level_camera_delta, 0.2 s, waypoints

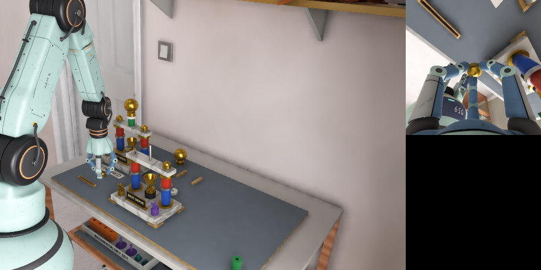R -320 654 1080, 0 100 1, 92 0 -38, 21, tips 0 -17 146, 17 10 146, -17 9 146. Base. Camera 754, 3 41 91, 100 -6 0

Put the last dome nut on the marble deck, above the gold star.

R520450502499484500485t500515493i481488489m519490489 B500500500
